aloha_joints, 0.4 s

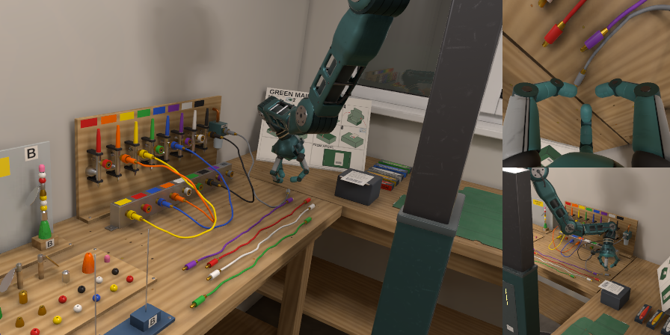R joints 39 22 66 -36 -107 -59, 346 -302 894, 2 -8 -100, 96 29 0, 31, tips 0 -24 137, 21 12 136, -21 12 137. Torso joints 836. Base. Camera -167 1000 1403, 42 -85 -32, -88 -47 10
[0.673, 0.385, 1.155, -0.635, -1.865, -1.029, 0.21, 0.000, -0.024, 0.137, 0.021, 0.012, 0.136, -0.021, 0.012, 0.137, 0.836, 0.000, 0.000, 0.000]

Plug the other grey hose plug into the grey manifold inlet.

[0.676, 0.357, 1.142, -0.638, -1.808, -1.038, 0.21, 0.000, -0.024, 0.137, 0.021, 0.012, 0.137, -0.021, 0.012, 0.137, 0.836, 0.000, 0.000, 0.000]
